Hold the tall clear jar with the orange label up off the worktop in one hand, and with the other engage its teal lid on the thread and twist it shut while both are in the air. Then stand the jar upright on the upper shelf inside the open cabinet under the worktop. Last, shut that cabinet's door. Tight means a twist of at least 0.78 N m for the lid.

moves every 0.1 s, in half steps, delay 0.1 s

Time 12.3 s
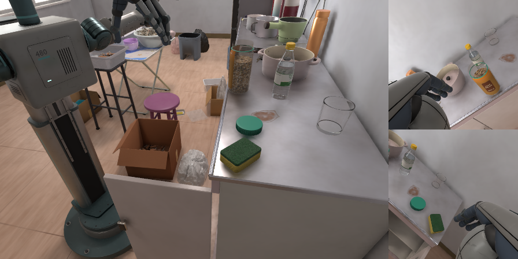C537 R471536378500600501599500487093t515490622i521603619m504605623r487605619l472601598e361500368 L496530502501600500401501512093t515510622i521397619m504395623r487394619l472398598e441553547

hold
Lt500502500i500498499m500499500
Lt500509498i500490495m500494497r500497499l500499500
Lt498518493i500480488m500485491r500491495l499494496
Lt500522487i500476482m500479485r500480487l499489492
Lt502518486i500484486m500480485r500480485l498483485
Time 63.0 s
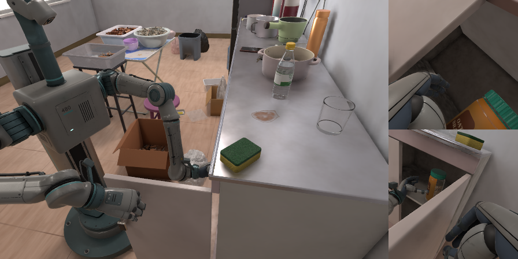C537 R451650351506594533600496493005t515538622i521558622m504557623r487559620l472560608e337597331 L530678406578497437437501422093t515519617i521387614m503385617r488386614l471390592e462612456

L446500512509500509500
L425500517512502514500
L410500521514502516500
R500500502 L403500526515502518500
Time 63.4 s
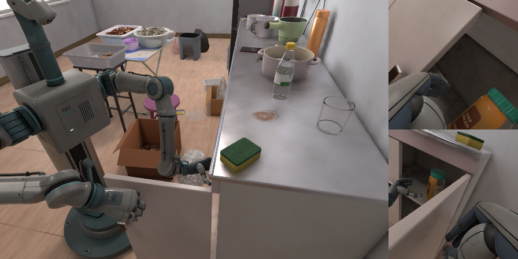C537 R451650351506594533600496493005t515538622i521558622m504557623r487559620l472560608e337597331 L514679410577510437437501423093t515519617i521387614m503385617r488386614l471390592e461602456

R501502508 L405504530517504519500
R503504521500500498500 L419508541517504519500
R506506539499500496500 L441516556515502520500
R510508556499502494500 L465524574515502518500
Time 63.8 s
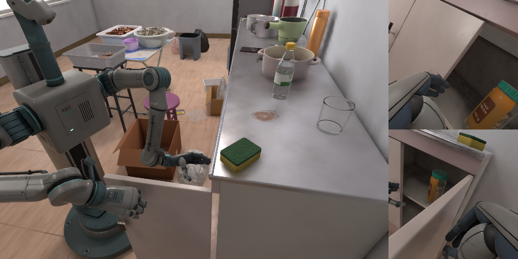C537 R451651356508594533600494493005t515538622i521558622m504557623r487559620l472560608e337597331 L497681419573529438435502424093t515519617i521387614m503385617r488386614l471390592e460593457

R513508573499504492500 L485530589515502518500
R514506581498504490500 L496532594513502518500
R518504586498506488500e527478506 L499536601513502518500
R522502586498508488500e539480508 L501536601515502518500
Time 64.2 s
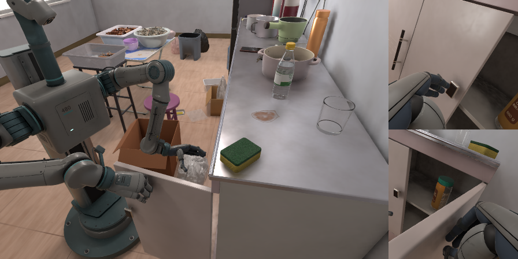C537 R454652370514594531599488491005t515538622i521558622m504557623r487559620l472560608e340593332 L495688436567543440433501426093t515519617i521387614m503385617r488386614l471390592e462591465

R528502585496510485500e551486508 L503536600515502518500
R534500586496510485500e562500507 L502534595515502518500
R542500585496512483500 L502530585514502516500
R549500578496514483500 L502524569510502512500
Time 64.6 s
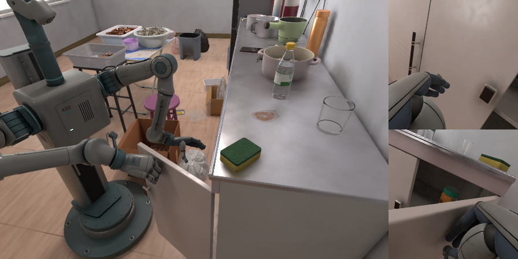C537 R462652391527592527596476484005t515538622i521558622m504557623r487559620l472560608e355591334 L496697460559559445432500427093t515519617i521387614m503385617r488386614l471390592e466590480

R554498573496516483500 L501516547507500509500
R558498571497516481500 L500510526505500505500
R561500566497516481500 L500504512
R562500556496518485500
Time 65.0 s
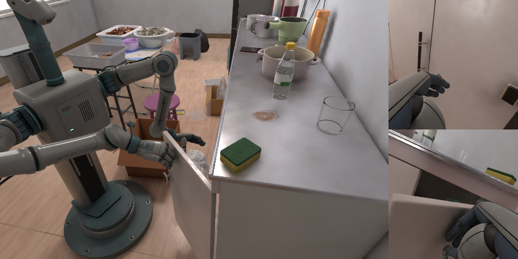C537 R473652405540589521591466475005t515538622i521558622m504557623r487559620l472560608e370595339 L496699467556564447431500428093t515519617i521387614m503385617r488386614l471390592e466590483

R563500550494518485500
R562500546494518485500
R559502539494516487500
R558502533494516487500
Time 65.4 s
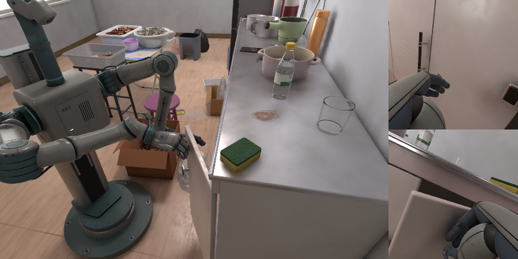C537 R487652415551585512583455465005t515538622i521558622m504557623r487559620l472560608e388599350 L496699467556564447431501427093t515519617i521387614m503385617r488386614l471390592e466590483

R555500526494516487500
R551500524494514489500
R548500519493514491500
R544502517495512491500
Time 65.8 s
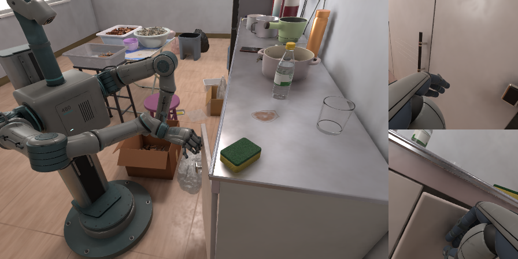C537 R500652421559581500573446459005t515538622i521558622m504557623r487559620l472560608e401604365 L496699467556564447431501427093t515519617i521387614m503385617r488386614l471390592e466590483

R541502512495512491500
R537500510495512493500
R535500509495510493500e519522537
R531500509495510493500
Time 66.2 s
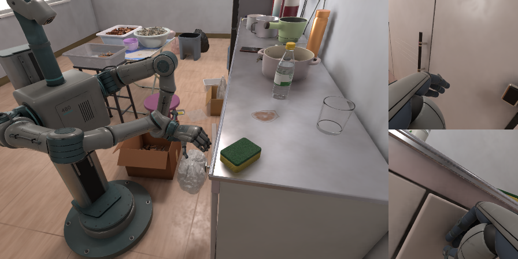C537 R509652423563577492567441455005t515538622i521558622m504557623r487559620l472560608e406607374 L496699467556564447431501427093t515519617i521387614m503385617r488386614l471390592e466590483

R527502506497508493500
R521500505497506495500
R516500502498504498500
R508500501498502498500
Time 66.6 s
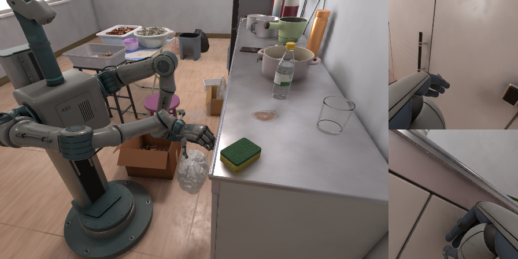C537 R514652424565575487562438453005t515538622i521558622m504557623r487559620l472560608e409610380 L496699467556564447431501427093t515519617i521387614m503385617r488386614l471390592e466590483

R504502501
hold
hold
hold
R492498497t500490500i500509501m500510500r500508500l501507500
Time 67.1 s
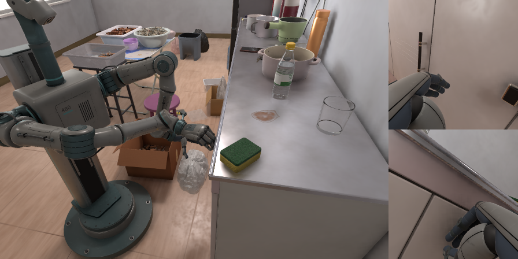C537 R514652424566574487562437453005t515538622i521558622m504557623r487559620l472560608e409610381 L496699467556564447431501427093t515519617i521387614m503385617r488386614l471390592e466590483

R483498493t500478500i500521501m500519500r500517500l499519499
R471496490t500476500i500522501m500523500r500523500l498521499
R460496486i500516500l500515498
R448496482t500492500l501509498
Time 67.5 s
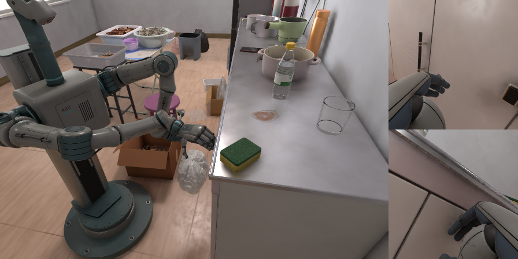C537 R510652423566574487562437453046t515517622i521578623m504578623r487578620l471579607e407609375 L496699467556564447431501427093t515519617i521387614m503385617r488386614l471390592e466590483

R438494479l501504499
R435494476
R435494476e473500451
R442496481
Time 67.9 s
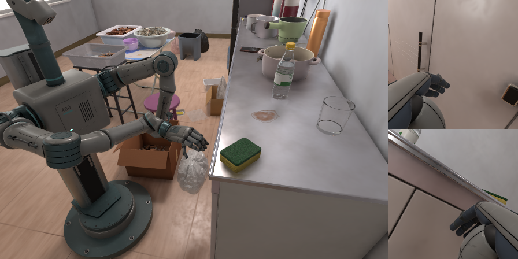C537 R496650418566574487562437453055t515512622i521583623m504582623r487583620l472584606e402607365 L496699467556564447431501428093t515519617i521387614m503385617r488386614l471390592e466590483

R454498485
R469498489
R479498491
hold
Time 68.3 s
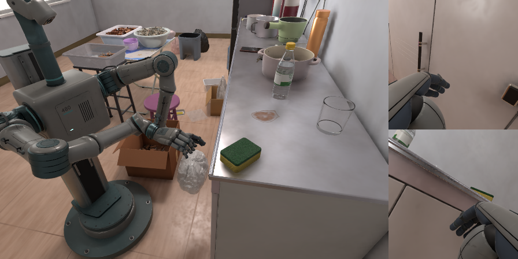C537 R488650415566574487562437453055t515512622i521583623m504582623r487583620l472584606e398607359 L496699467556564447431501427093t515519617i521387614m503385617r488386614l471390592e466590483

hold
hold
hold
hold
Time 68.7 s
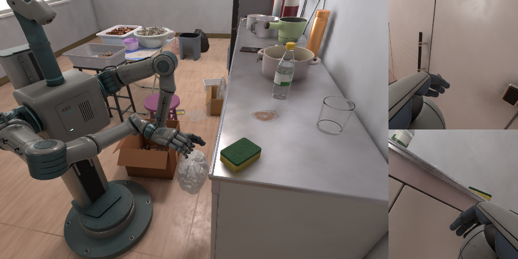C537 R487650415566574487562437453055t515512622i521583623m504582623r487583620l472584606e398607359 L496699467556564447431501427093t515519617i521387614m503385617r488386614l471390592e466590483

hold
hold
hold
hold
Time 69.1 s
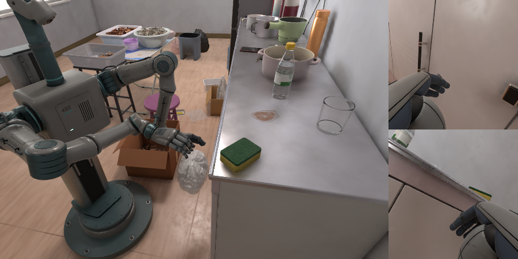C537 R487650415565574487562437453055t515512622i521583623m504582623r487583620l472584606e398607359 L496699467556564447431501427093t515519617i521387614m503385617r488386614l471390592e466590483

hold
hold
hold
hold
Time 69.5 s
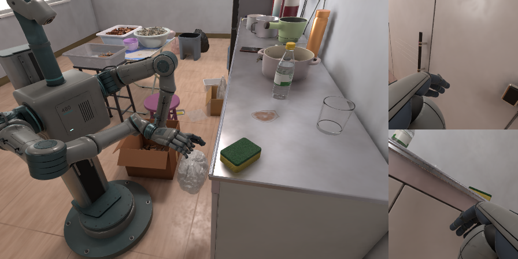C537 R487650415565574487562437453055t515512622i521583623m504582623r487583620l472584606e398607359 L496699467556564447431501427093t515519617i521387614m503385617r488386614l471390592e466590483

done
